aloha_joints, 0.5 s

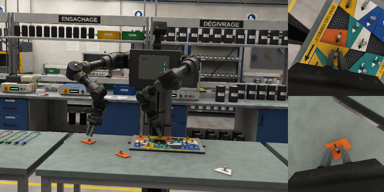R joints 80 39 -125 117 -63 -47 19, 445 -331 54, 35 -21 -91, -52 -86 0, 28. L joints 78 -11 -127 108 -74 -1 147, 269 93 47, -18 36 -92, 89 45 0, 12. Torso joints 894. Base. Camera 2239 487 581, -96 -25 -14, -26 97 4
[1.370, -0.195, -2.211, 1.887, -1.288, -0.024, 2.564, 0.11, 1.397, 0.675, -2.175, 2.035, -1.104, -0.826, 0.326, 0.26, 0.894, 0.000, 0.000, 0.000]

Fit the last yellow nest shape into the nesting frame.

[1.365, -0.191, -2.219, 1.852, -1.282, -0.023, 2.528, 0.00, 1.374, 0.674, -2.175, 2.009, -1.073, -0.836, 0.292, 0.26, 0.894, 0.000, 0.000, 0.000]
